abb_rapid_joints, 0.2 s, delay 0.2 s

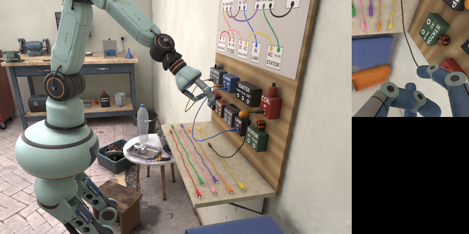R joints 22 7 116 -53 7 41, 520 -243 276, 62 -39 -68, 73 -4 68, 29, tips 0 29 102, 16 10 146, -17 10 147. Torso joints 280. Base. Camera 329 -1035 547, 9 92 -37, 100 -9 1
MoveAbsJ [21.9,6.6,116.1,-53.0,6.8,41.0], vmax, fine, tool0;
g_MoveTo 28.8;
Set_thumb [0.0,28.6,102.1];
Set_index [16.3,9.9,146.4];
Set_middle [-16.7,10.0,146.7];
Set_torso [279.7];
Set_base [0.0,0.0,0.0];

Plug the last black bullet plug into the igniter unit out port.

MoveAbsJ [23.3,4.8,119.7,-53.2,2.5,22.9], vmax, fine, tool0;
Set_index [17.1,9.7,146.5];
Set_middle [-16.7,9.8,146.7];
Set_base [-0.1,0.0,0.0];
